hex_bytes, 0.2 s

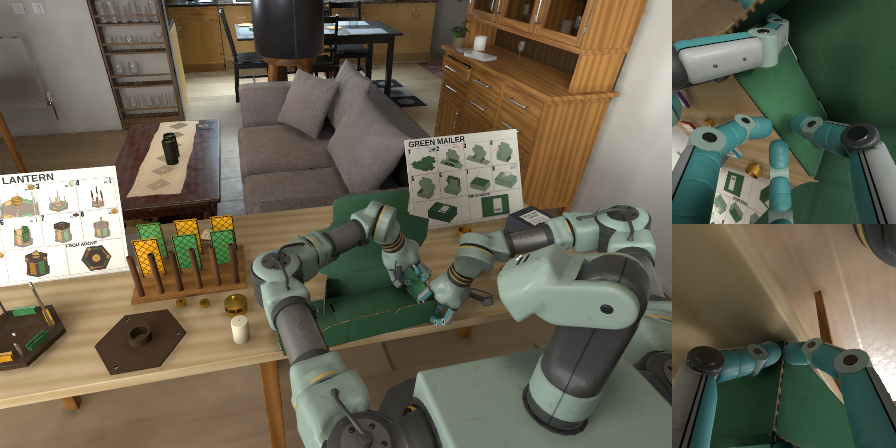R 251 784 756, -25 96 13, -69 -8 -72, 5, tips 0 -12 142, 8 4 142, -10 5 141. L 216 723 831, 49 85 18, -80 52 -29, 18, tips 0 15 146, 12 -13 146, -13 -13 146. Base. Camera 1605, 1 56 83, 100 -1 0

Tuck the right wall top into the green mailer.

800800800800800800E808008008008008008008008008007FA8047FB7F0805809FAE8008008008018198017FE81A802800800800
